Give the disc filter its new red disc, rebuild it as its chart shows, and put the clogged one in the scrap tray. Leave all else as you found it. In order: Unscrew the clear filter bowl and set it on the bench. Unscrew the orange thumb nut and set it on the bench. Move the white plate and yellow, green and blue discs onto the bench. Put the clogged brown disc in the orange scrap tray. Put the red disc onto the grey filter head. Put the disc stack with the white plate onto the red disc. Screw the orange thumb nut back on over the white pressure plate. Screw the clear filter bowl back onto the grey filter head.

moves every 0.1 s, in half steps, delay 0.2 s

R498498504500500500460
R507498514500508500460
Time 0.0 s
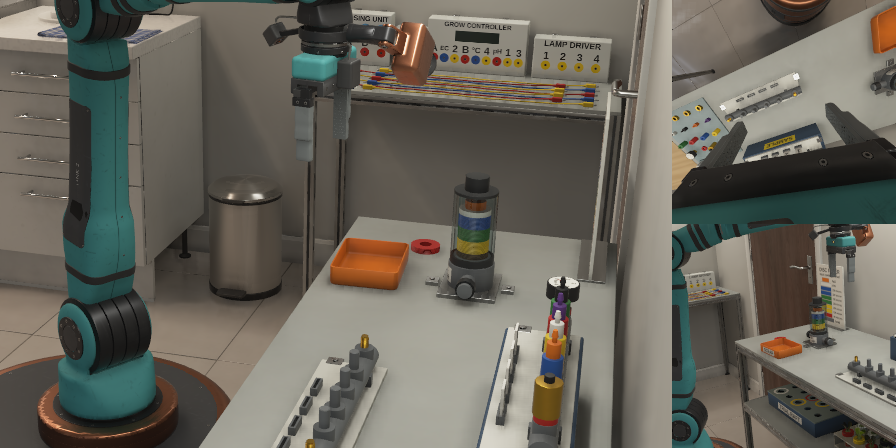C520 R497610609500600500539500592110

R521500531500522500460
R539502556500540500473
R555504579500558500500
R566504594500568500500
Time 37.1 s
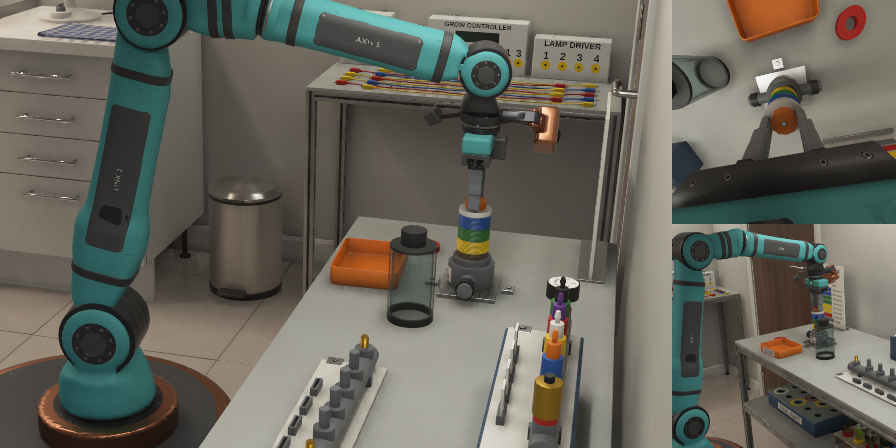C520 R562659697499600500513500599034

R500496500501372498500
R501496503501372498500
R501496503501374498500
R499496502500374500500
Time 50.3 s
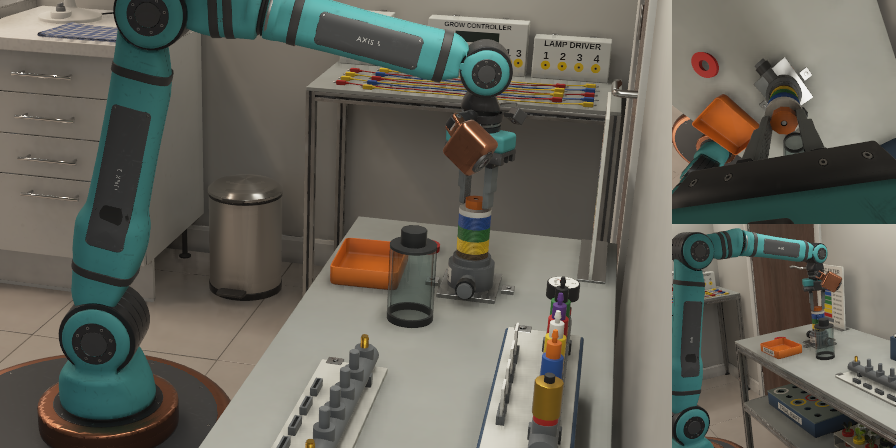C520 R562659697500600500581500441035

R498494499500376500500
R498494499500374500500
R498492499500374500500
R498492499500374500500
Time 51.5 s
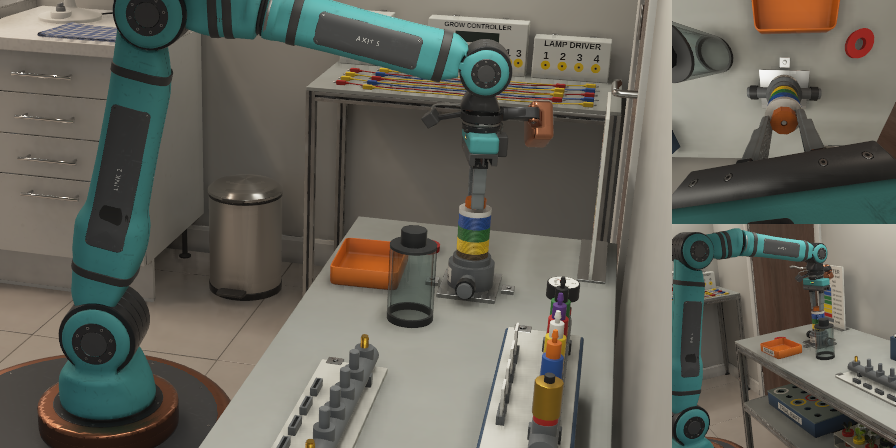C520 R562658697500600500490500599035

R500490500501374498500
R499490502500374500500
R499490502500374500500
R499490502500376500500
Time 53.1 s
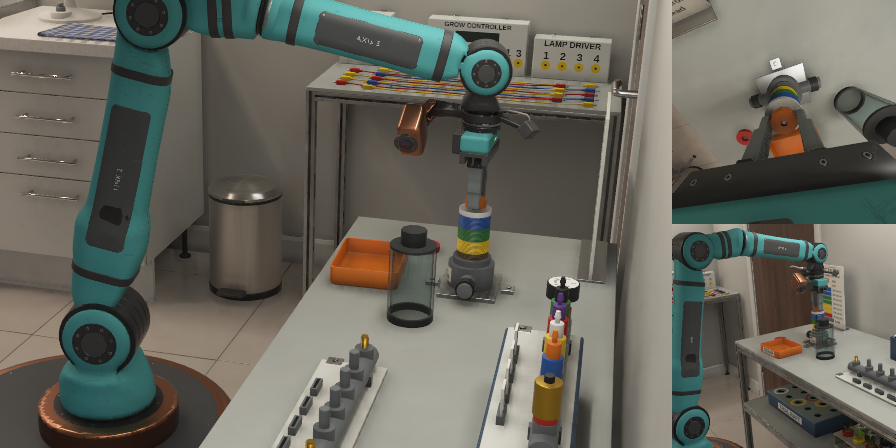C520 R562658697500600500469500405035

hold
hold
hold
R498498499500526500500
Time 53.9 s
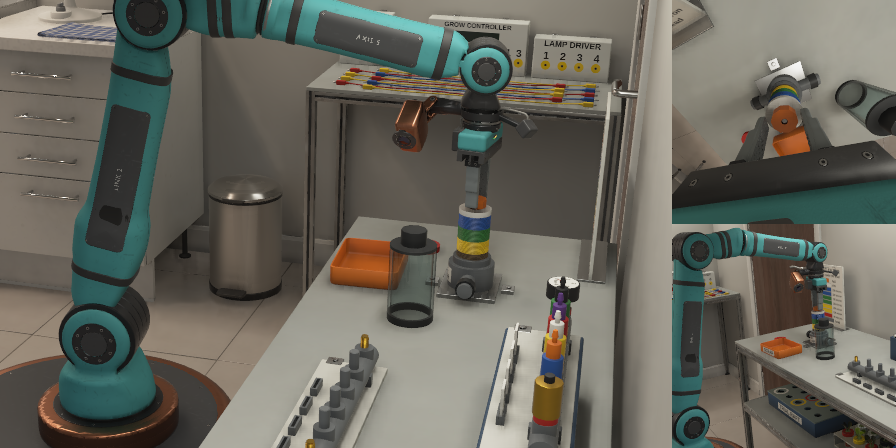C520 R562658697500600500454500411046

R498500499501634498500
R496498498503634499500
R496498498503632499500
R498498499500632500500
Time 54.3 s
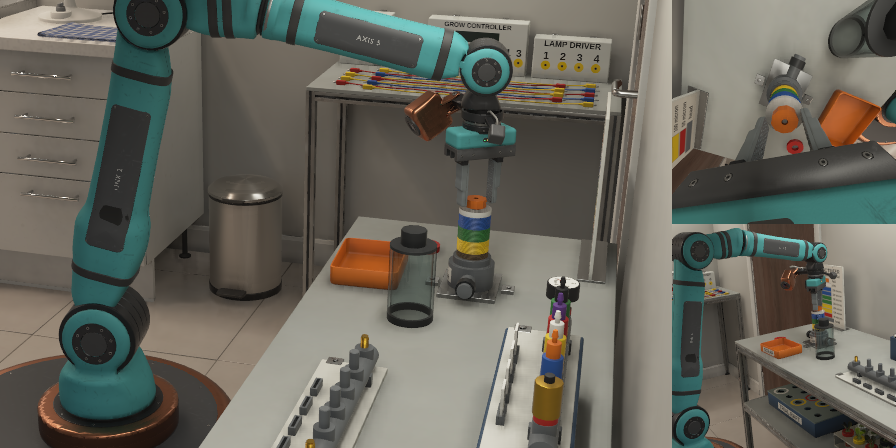C520 R562658697500600499404500472046

R497498501500632500500
R497500501500632500500
R498498499501632498500
R498498499501632498500
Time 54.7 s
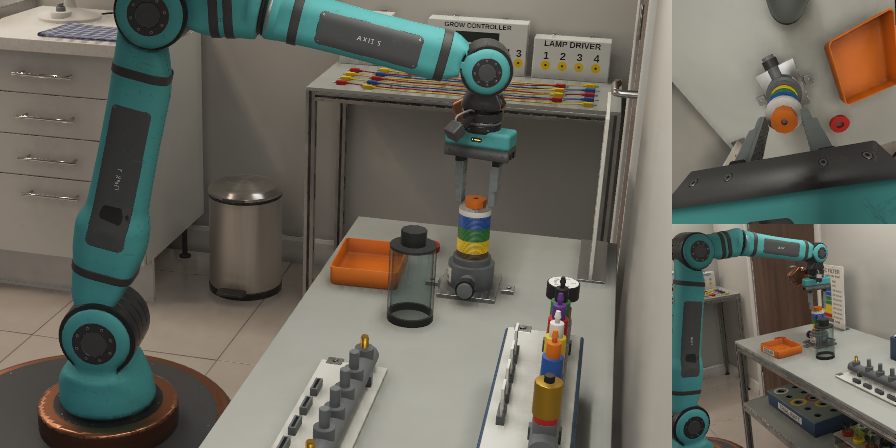C520 R562658697499600500415500552046

R498496499501632498500
R496498498500632500500
R496498498500634500500
R498498499498634499500
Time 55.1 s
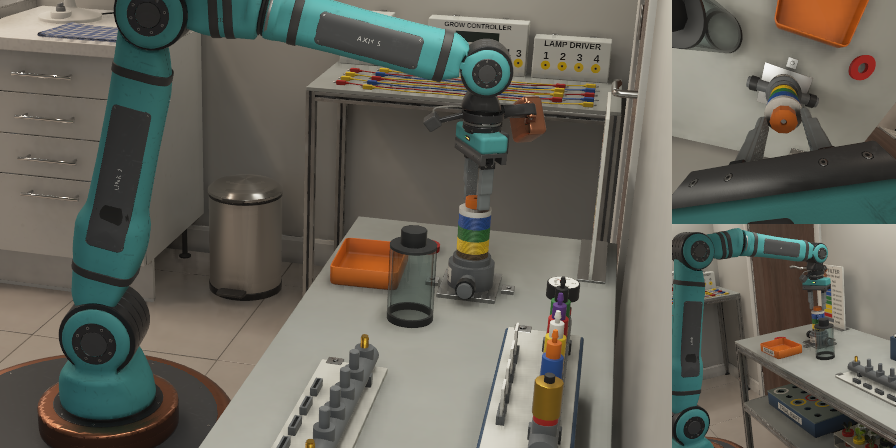C520 R562658697500600500481500598046

R497496501498632499500
R497496501498632499500
R498498499500632500500
R498498499500632500500
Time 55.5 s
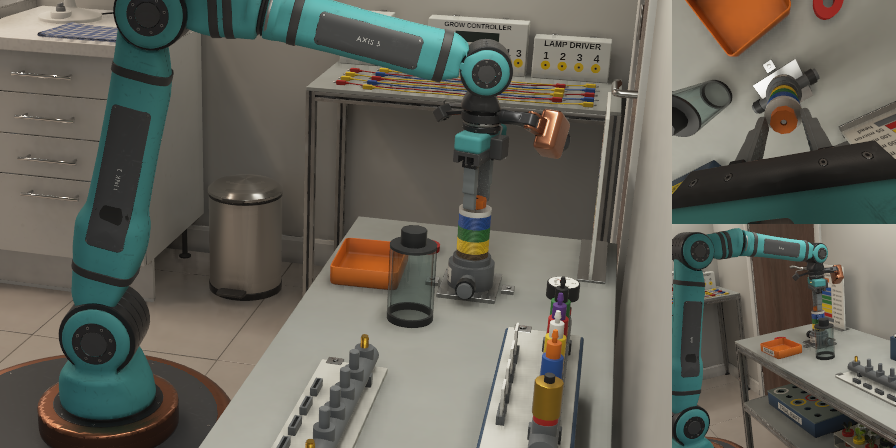C520 R562658697500600500561500580046

R498498499500632500500
R497496501500632500500
R498496499500632500500
R498498499500608500500
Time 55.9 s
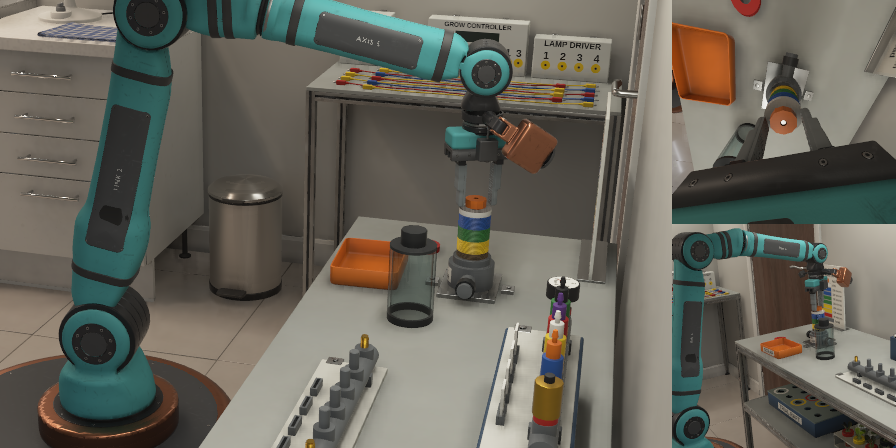C520 R562658697500600500600500509046

R498498499500564500500
hold
hold
hold
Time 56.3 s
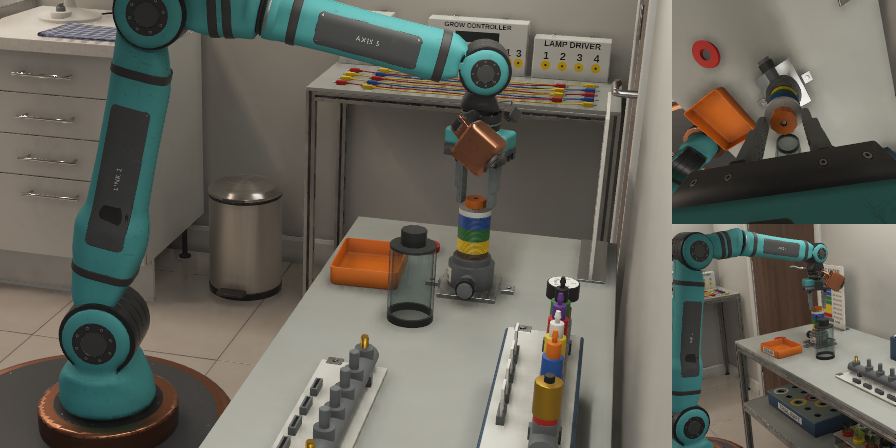C520 R562658697500600500583500445046

hold
R498498499500500500460
R498498499500500500460
R498496499500500500460
R498496499500500500490
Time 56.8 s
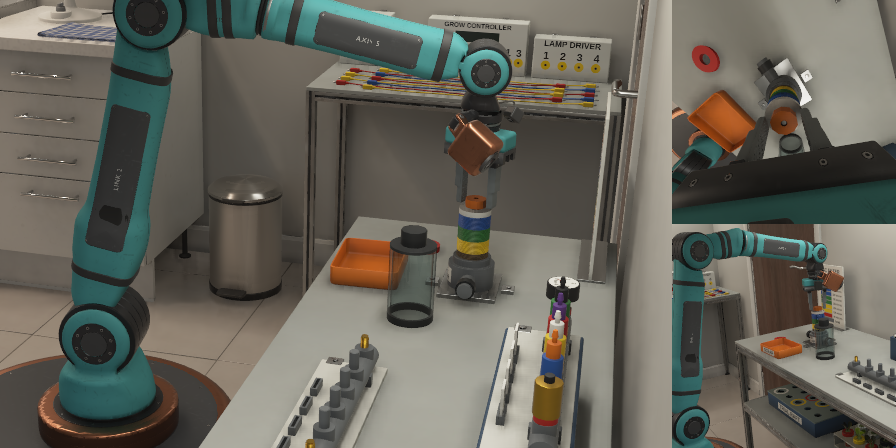C520 R562658697500600500582500443044

R498496499500476500490
R498496499500430500490
R498496499500392500500
R498494499500372500500
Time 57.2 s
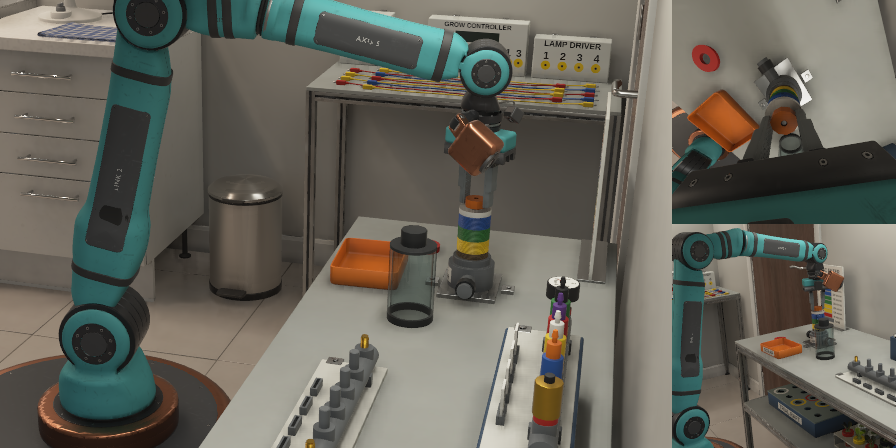C520 R562658697500600500584500446033

R498494499500368500500
R498494499500368500500
R498492499500368500500
R498492499500368500500
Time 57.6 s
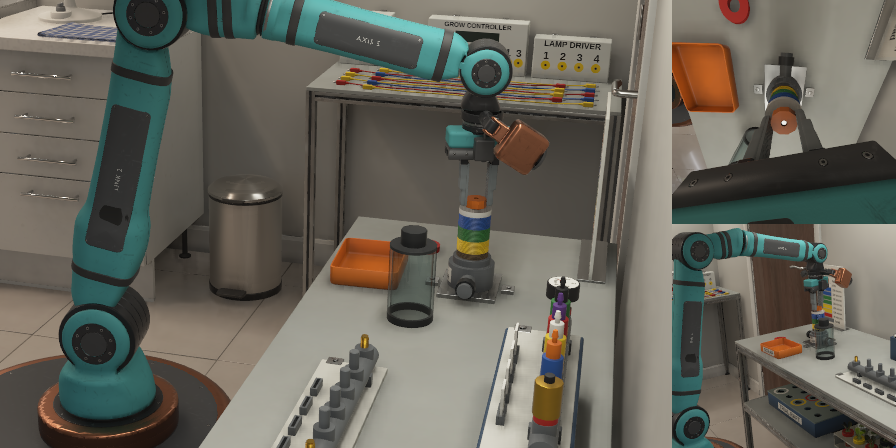C520 R562658697500600500599500515032

R498492499500366500500
R500492500501366498500
R500490500501368498500
R500490500501368498500
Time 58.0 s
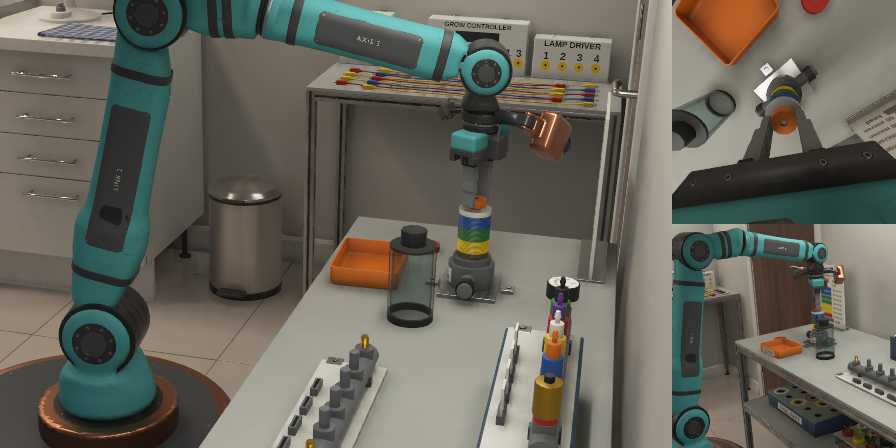C520 R562658697499600500555500583032

R500490500501368498500
R500490500501366498500
R500490500501368498500
R500490500501368498500
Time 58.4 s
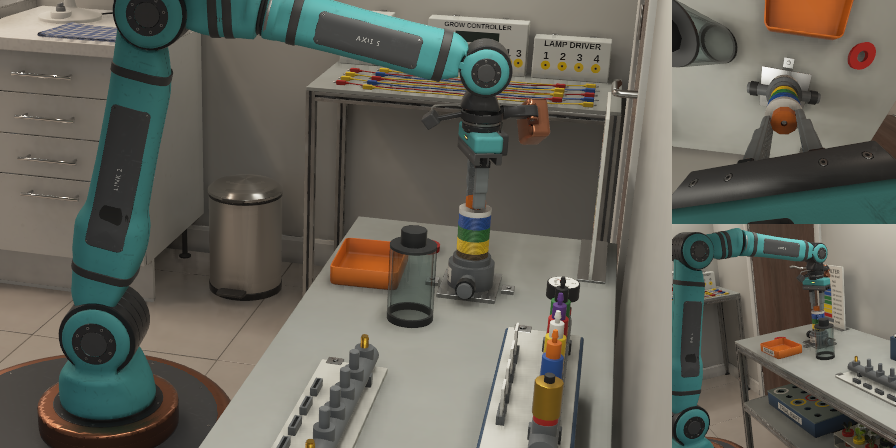C520 R562658697500600500475500597032

R500490500500368500500
R499490502500366500500
R499490502500366500500
R499490502500368500500
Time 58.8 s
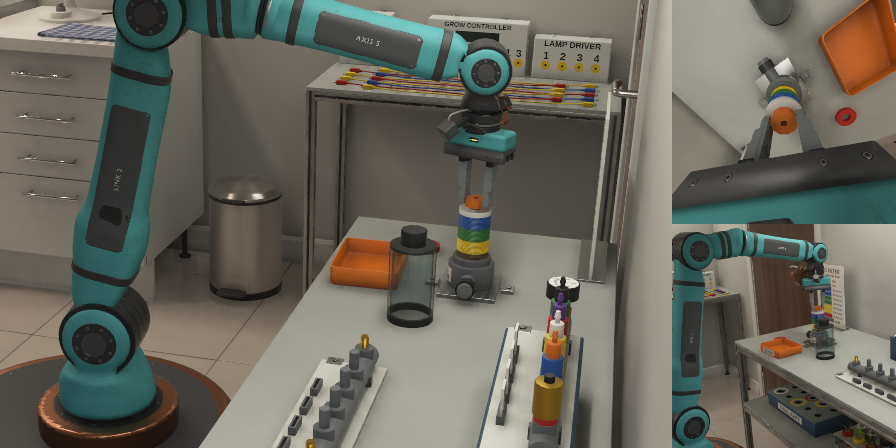C520 R562658697500600500412500547032

R499490502500368500500
R499490502500368500500
R497490501500366500500
R497490501500366500500
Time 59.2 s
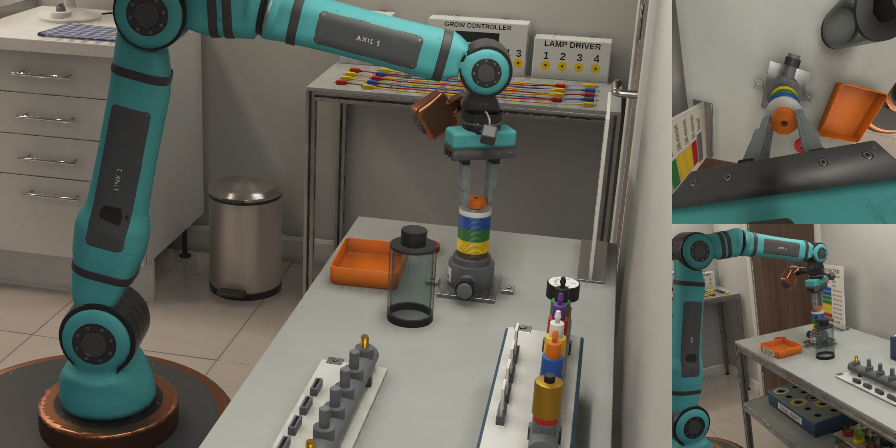C520 R562658697500600500406500466032

R497490501500392500500
R497490501500438500500
R497490501500476500500
hold
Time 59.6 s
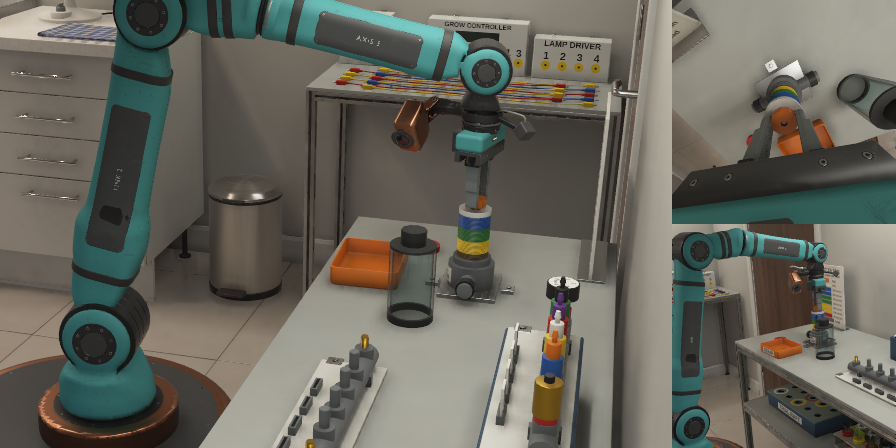C520 R562658697500600500459500409032

hold
hold
R497490501500500500514
hold
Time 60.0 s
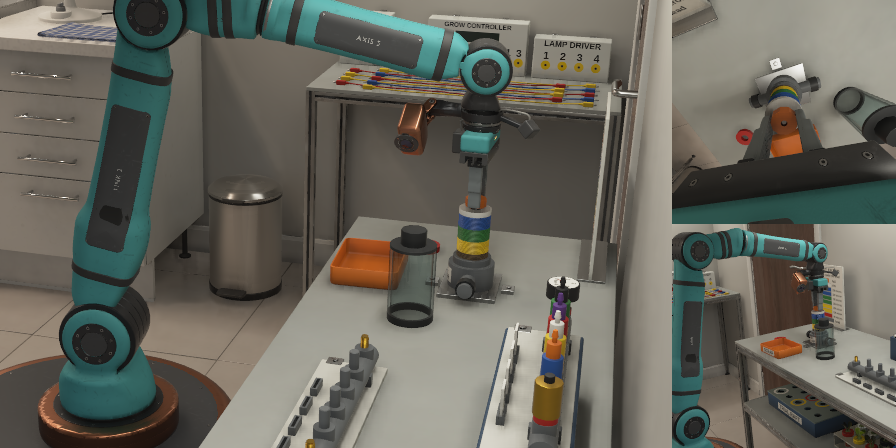C520 R562658697500600500469500405032

hold
hold
R498500499500526500500
R498500499500570500500
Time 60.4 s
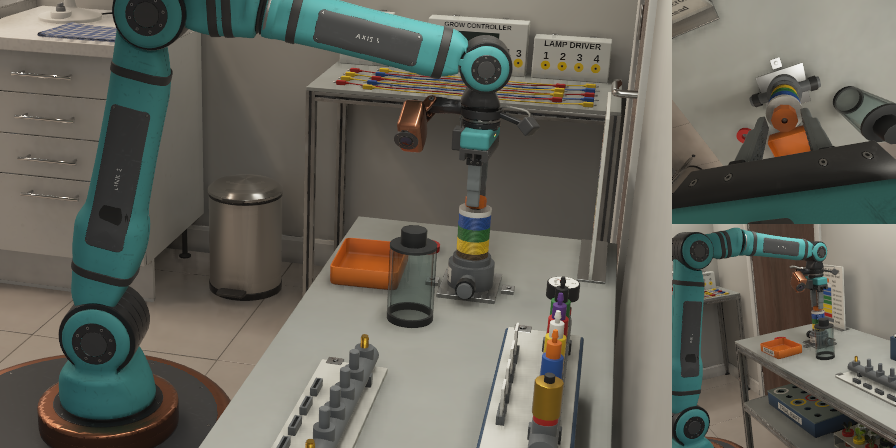C520 R562657697500600500469500405046

R498500499500608500500
R498500499501626498500
R498500499501630498500
R496498498503632499500
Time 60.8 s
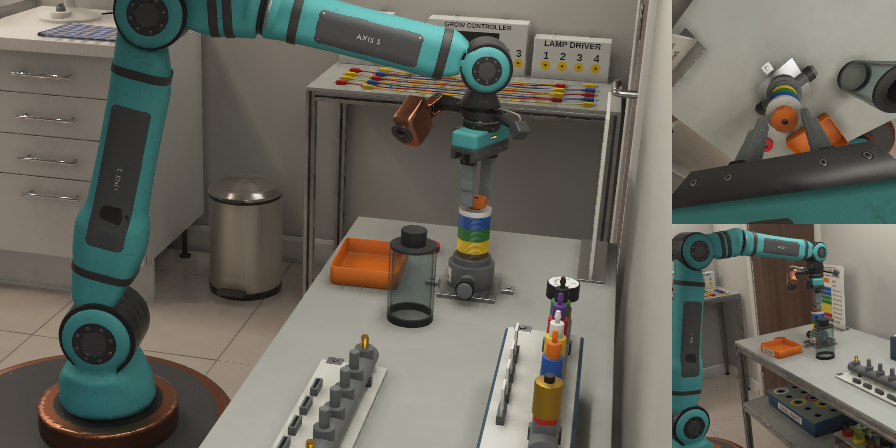C520 R562657697500600499431499428046

R496498498502632501500
R498498499502632501500
R498500499500632500500
R498500499501630498500
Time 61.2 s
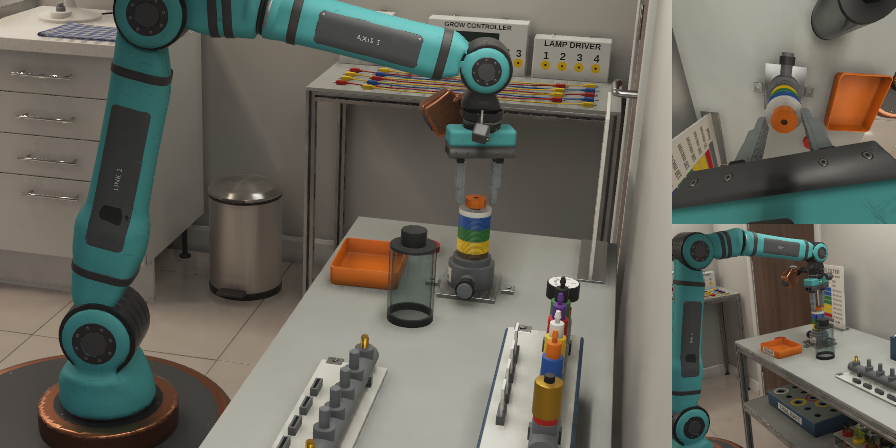C520 R562658697500600500400500502046

R497498501501630498500
R497498501501630498500
R498498499500632500500
R496498498500632500500
